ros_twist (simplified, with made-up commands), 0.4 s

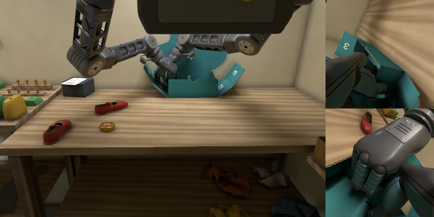R 586 83 61, 24 0 -97, -23 97 -6, 67, tips 14 5 124, 21 88 125, 4 87 126, -12 88 122. L 534 78 61, 39 -1 -92, 21 97 8, 0, tips 20 -42 124, 22 -54 126, 3 -52 124, -13 -49 121. Base. Camera -640 119 397, 93 -1 -37, -1 -100 0

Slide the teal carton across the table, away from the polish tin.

right_twist: {linear: {x: -0.004, y: 0.000, z: 0.018}, angular: {x: 0.00, y: 0.00, z: 0.00}}
right_gripper: {position: 0.068}
right_thumb: {thumb_x: 0.000, thumb_y: 0.000, thumb_z: 0.000}
right_index: {index_x: 0.000, index_y: 0.000, index_z: 0.000}
right_middle: {middle_x: 0.000, middle_y: 0.000, middle_z: 0.000}
right_ring: {ring_x: 0.000, ring_y: 0.000, ring_z: 0.000}
left_twist: {linear: {x: 0.000, y: 0.000, z: 0.000}, angular: {x: 0.00, y: 0.00, z: 0.00}}
left_gripper: {position: 0.000}
left_thumb: {thumb_x: -0.003, thumb_y: 0.000, thumb_z: 0.000}
left_index: {index_x: 0.000, index_y: 0.000, index_z: 0.000}
left_middle: {middle_x: 0.000, middle_y: 0.000, middle_z: 0.000}
left_ring: {ring_x: 0.000, ring_y: 0.000, ring_z: 0.000}
cmd_vel: {linear: {x: 0.000, y: 0.000}, angular: {z: 0.000}}
